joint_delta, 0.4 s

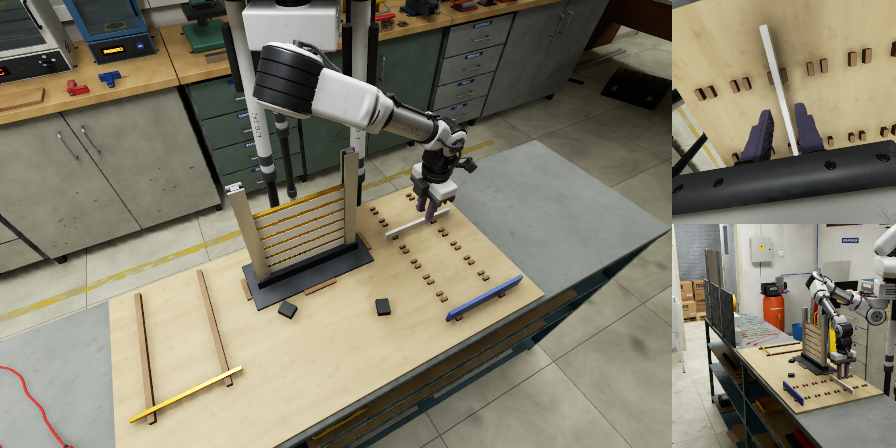R joints -3 121 -107 128 107 -59 1, 418 334 67, 0 0 -100, 87 50 0, 26. Torso joints 671. Base. Camera 1018 149 695, -66 -5 -75, -6 100 -2

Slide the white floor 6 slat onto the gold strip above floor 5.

R475463452496444517528474
